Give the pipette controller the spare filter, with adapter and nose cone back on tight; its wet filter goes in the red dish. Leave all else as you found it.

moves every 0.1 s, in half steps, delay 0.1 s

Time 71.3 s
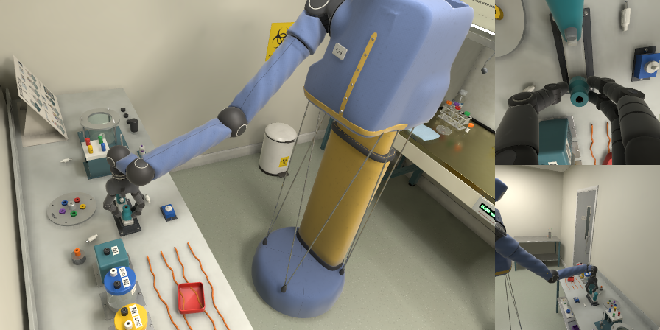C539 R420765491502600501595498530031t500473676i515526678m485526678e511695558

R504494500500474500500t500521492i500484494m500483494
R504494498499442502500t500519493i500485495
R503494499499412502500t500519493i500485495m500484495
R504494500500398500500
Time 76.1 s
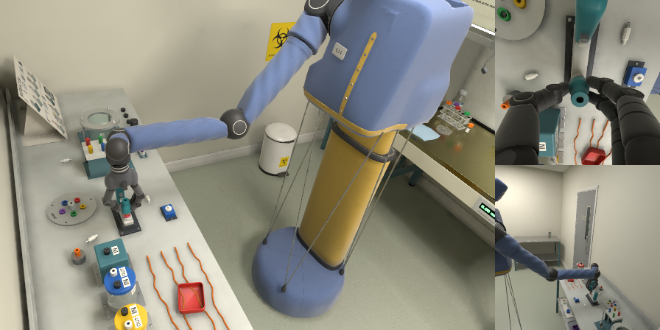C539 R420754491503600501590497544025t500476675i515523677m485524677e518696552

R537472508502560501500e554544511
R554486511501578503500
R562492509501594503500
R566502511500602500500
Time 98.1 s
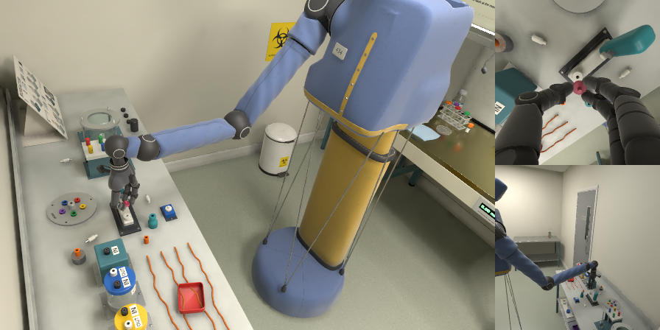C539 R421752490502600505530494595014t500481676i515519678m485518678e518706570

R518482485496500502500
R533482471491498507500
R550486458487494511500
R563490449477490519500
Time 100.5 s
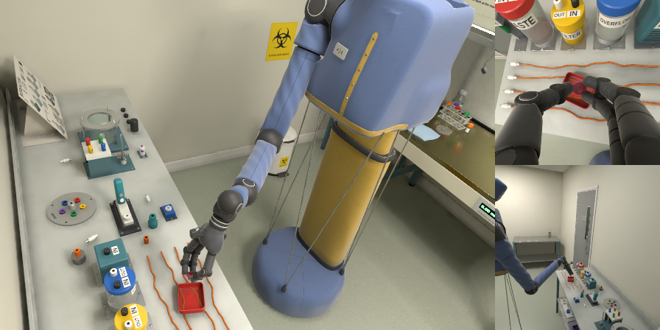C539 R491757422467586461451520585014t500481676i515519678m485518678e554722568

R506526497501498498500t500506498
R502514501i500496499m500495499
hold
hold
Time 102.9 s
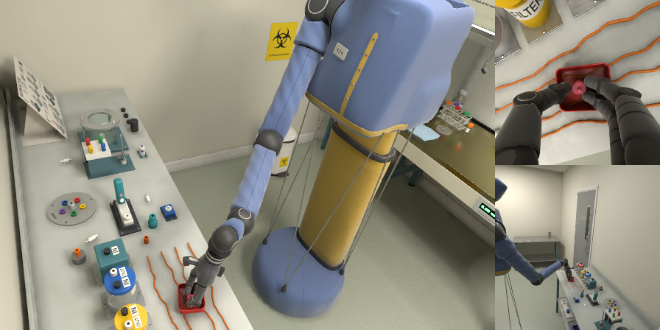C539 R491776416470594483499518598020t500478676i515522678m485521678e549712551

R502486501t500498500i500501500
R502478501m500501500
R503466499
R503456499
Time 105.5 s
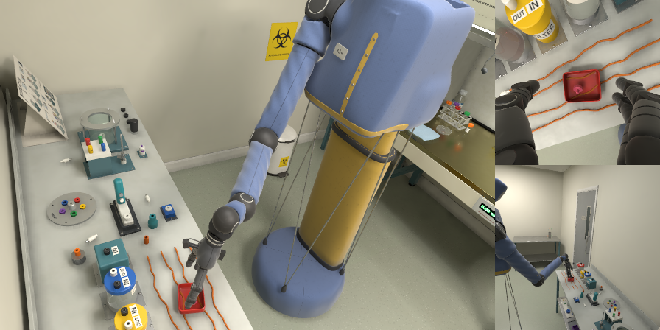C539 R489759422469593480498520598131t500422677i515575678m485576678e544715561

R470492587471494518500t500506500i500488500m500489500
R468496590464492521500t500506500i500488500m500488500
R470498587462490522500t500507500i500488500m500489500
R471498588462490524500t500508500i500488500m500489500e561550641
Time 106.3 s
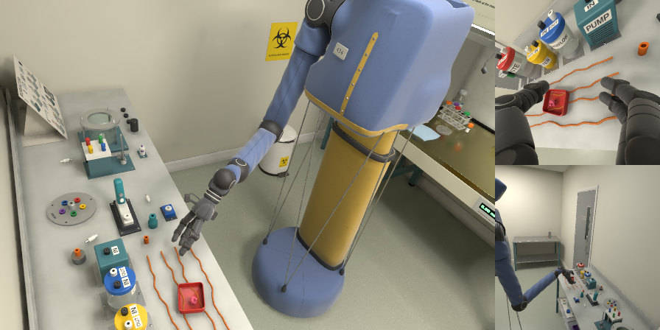C539 R475756458453564439476557579084t500440677i515546676m485548678e561734617

R466498594516492493500t500509500i500488486m500488484e549510508
R470498582530492485500t500511495i500489491m500489488e558508446
R474502575538494479500t500512489i500490497m500490494e547502405
R477500566542496476500t500512485i500494499m500491498
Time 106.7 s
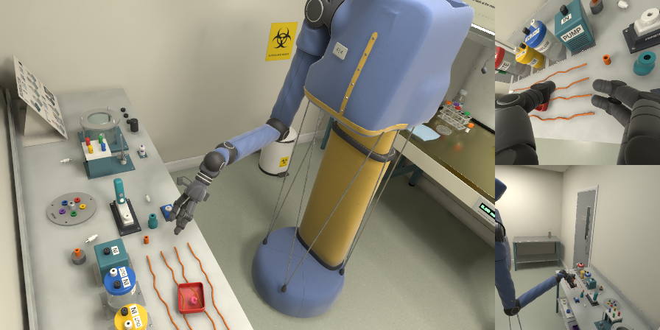C539 R468757477462575446474548584056t500453674i515531661m485532661e571736610

R478502561543498474500t500512487i500496500m500495500
R479502559543498474500t500510492i500498500m500497500
R479500559543496474500t500507497
R479502562544496473500t500506499m500499500
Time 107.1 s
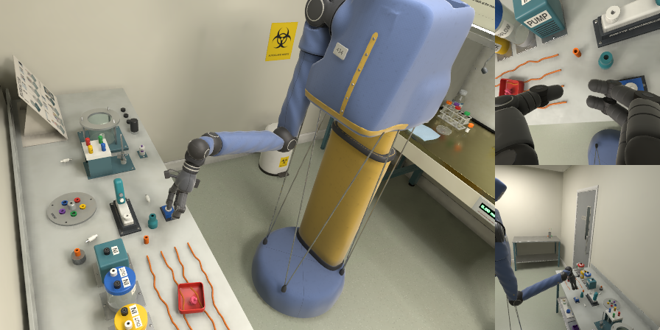C539 R463758491477592469478526594035t500468659i515526660m485526660e572732588

R480506565543496474500t500501501e440476453
R479512567537498477500t500503500e438482479
R477518566530498481500
R485528549522498487500
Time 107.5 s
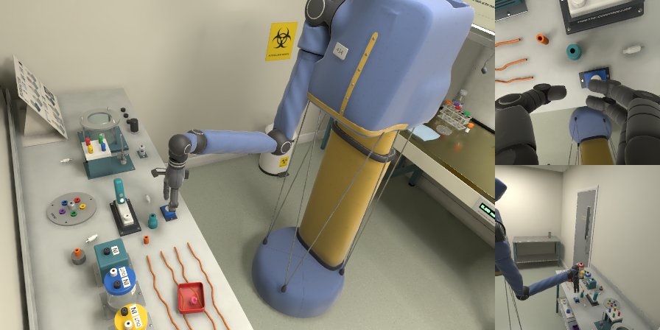C539 R458761506494600495478504597031t500472659i515525660m485525660e562729582

R492536530514498492500
R497532512506500497500
R502522501
hold
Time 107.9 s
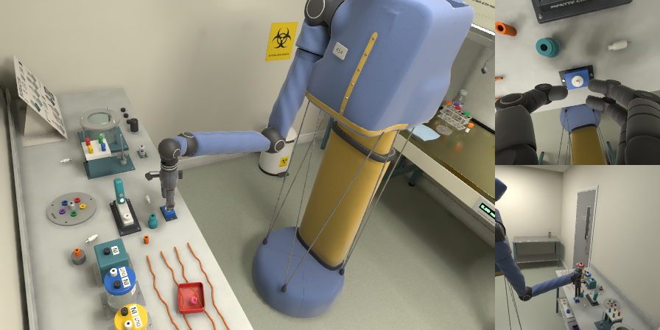C539 R457768512500600503477497597029t500473659i515525660m485525660e558729585

R503500499
hold
hold
hold
R503512499
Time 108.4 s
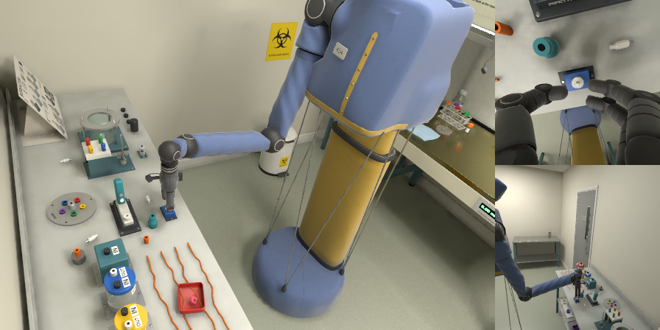C539 R457769512500600503477497597029t500473659i515525660m485525660e558729585

R503526499
R503534499
R501532498
R503526499
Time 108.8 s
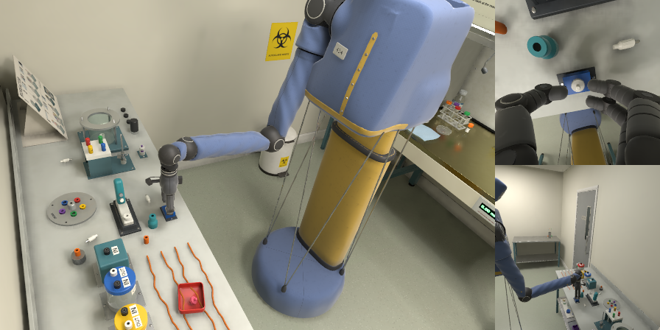C539 R457775512500600503477497597029t500473659i515525660m485525660e557730588

R503518499
R503508499
hold
hold
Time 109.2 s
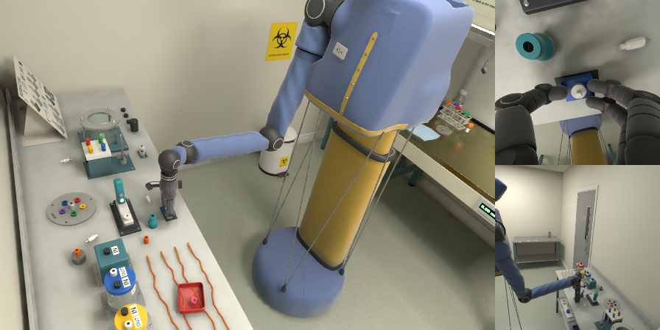C539 R457779512500600503477497597029t500473659i515525660m485525660e557730589

Rt500504500i500495500m500495500
hold
Rt500504500i500495500m500495500
Rt500503500i500495500m500495500
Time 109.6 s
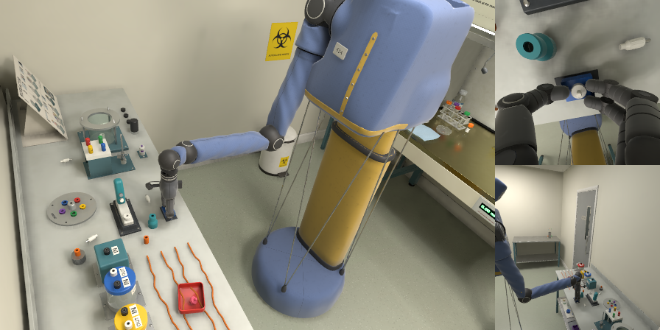C539 R457779512500600503477497597021t500477659i515521660m485521660e557730589

Rt500503500i500495500m500495500
Rt500503500i500495500m500495500
Rt500500499i500495500m500495500
Rt500501499i500498499m500498499
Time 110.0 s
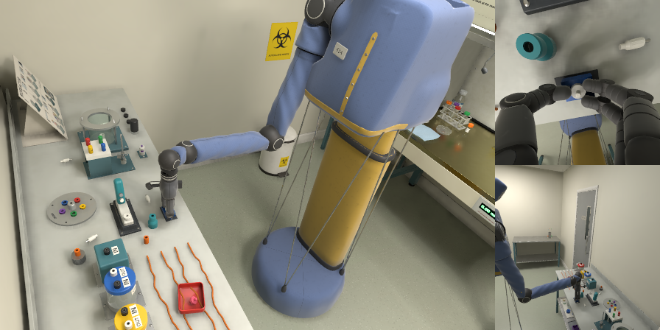C539 R457779512500600503477497597015t500479659i515517661m485517661e557730589

Rt500506497i500495497m500495497
Rt500511495i500492495m500492495
R503494499t500511494i500491495m500491495
R503486499i500490494
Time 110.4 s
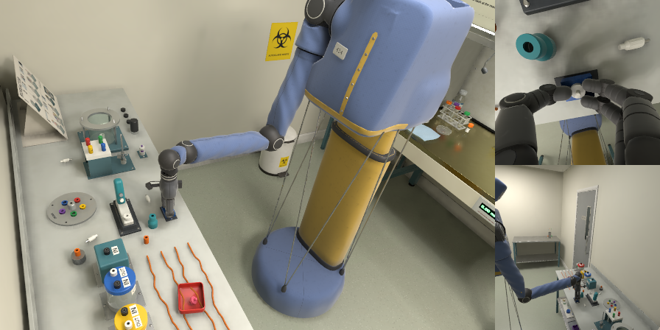C539 R457779512500600503477497597014t500480658i515516661m485516660e557730589

R503478499
R503474499
R503480499i500491495
R503488499
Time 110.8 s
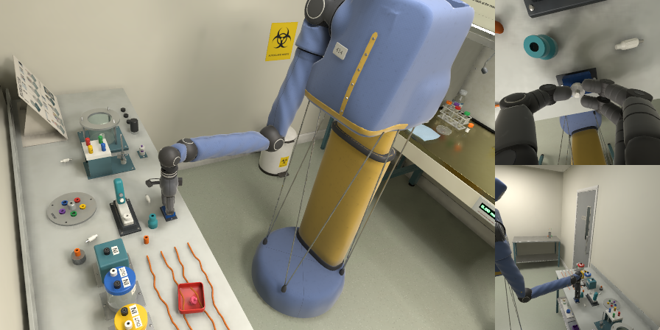C539 R457775512499600503477497597014t500480659i515516660m485516660e558730587

hold
hold
hold
R500484500
R497468498500502500500
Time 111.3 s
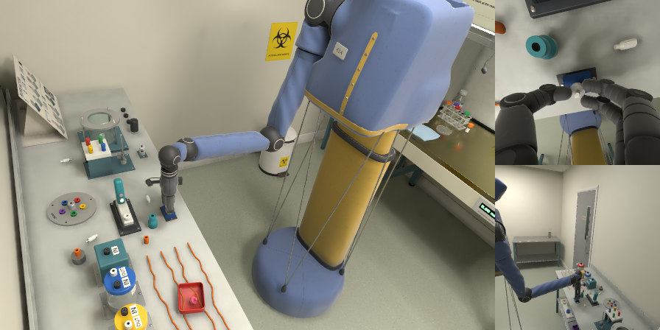C539 R457774512500600503477497597014t500480659i515516660m485516660e558729587

R487454490500506500500e485488470
R474448480497512501500
R451454469496524500500
R432466458496534500500
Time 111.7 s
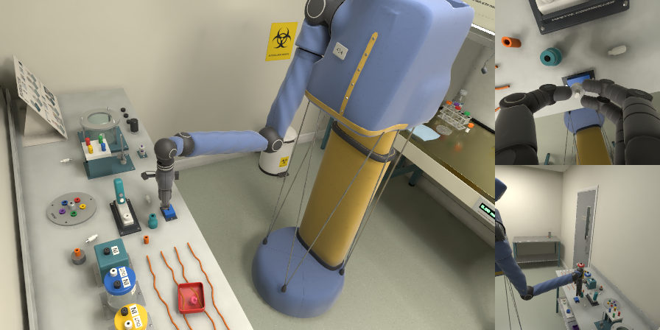C539 R450764508500600501487499599014t500480659i515516660m485516660e553726580

R424478452496540500500
R423488454493542500500
R429494458493538500500
R439496462495532501500
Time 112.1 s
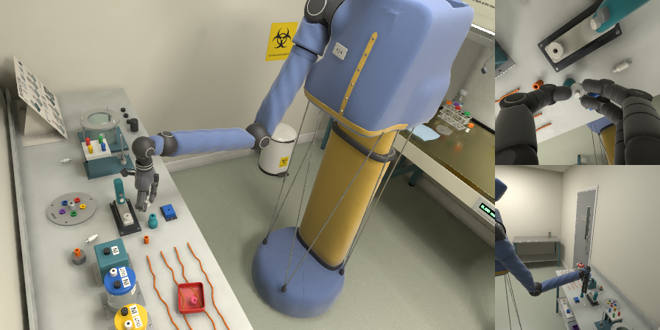C539 R433762498501600497516503599014t500480659i515516660m485516660e537718574

R449498465496524502500
R456500472496516502500
R465504477497508501500
R475508483497504501500
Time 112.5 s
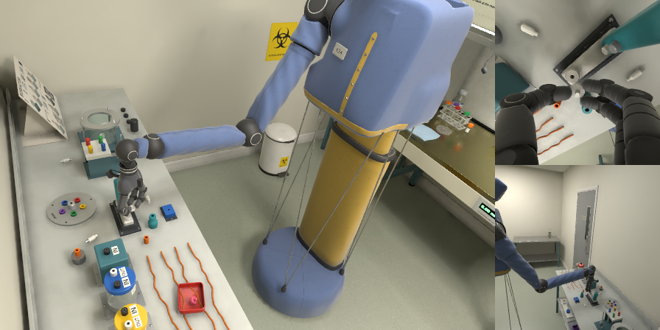C539 R423763492501600495529504596014t500480659i515516660m485516660e528712570

R489510491499502502500
R498510499
R503504499m500490494
hold
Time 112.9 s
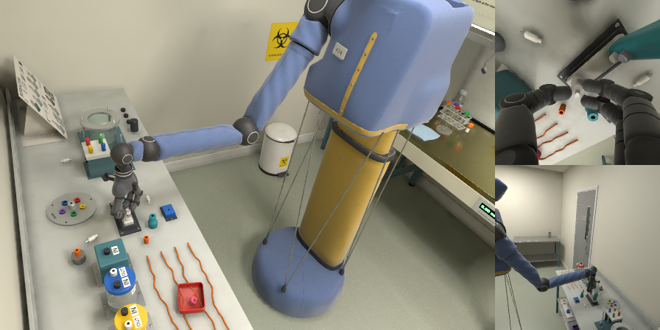C539 R421765491501600495530505595014t500480659i515516660m485516660e527711569

hold
hold
R502500501
R501502503
R502504501
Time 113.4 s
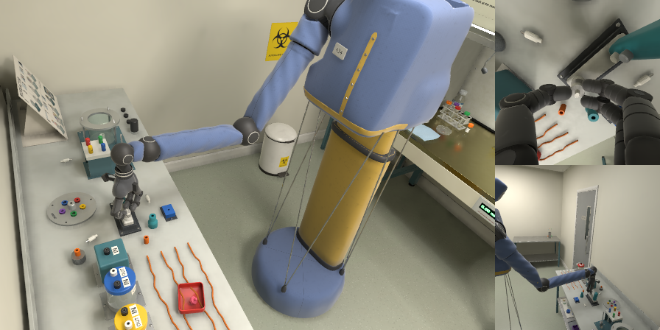C539 R421766491500600495530505595014t500480659i515516660m485516660e527712570

R503506499
R503508499
R503510499
R503510499
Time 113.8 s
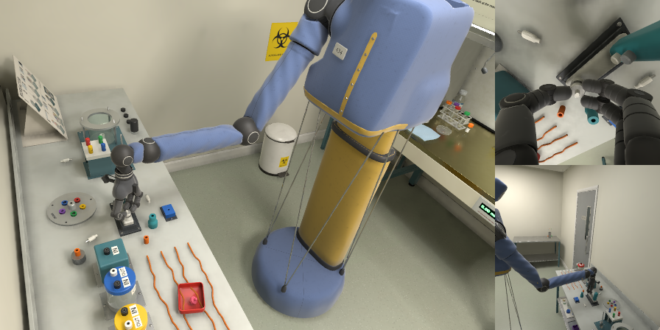C539 R421768491500600495530505595014t500480659i515516660m485516660e527712570

R503508499
hold
hold
R502500501t500505497i500496498m500495497
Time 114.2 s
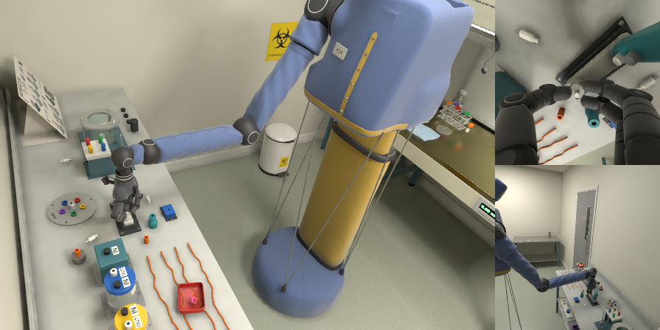C539 R421769491500600495530505595014t500479659i515516659m485516660e527712570

R502498501t500501500i500499500m500499500
Rt500498500i500502500m500502500
Rt500497500i500503500m500503500
R503496499t500495500i500505500m500505500
R503492499t500493500i500508500m500508500
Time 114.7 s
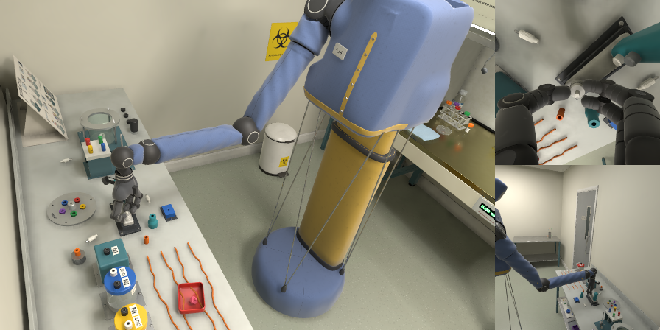C539 R421769491500600495530505595019t500476659i515518660m485519660e527712570

R504482500t500496500
R504472500500498500500i500505500m500505500
R506466497501488503500
R510468494501474503500
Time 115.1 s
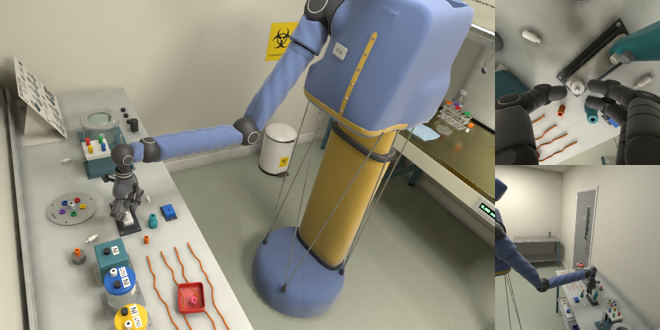C539 R421765491500600495527505596030t500472659i515525660m485525660e527712570

R517480491502452504500t500501500
R521490489502434504500
R522494490503418506500
R521494492503406506500
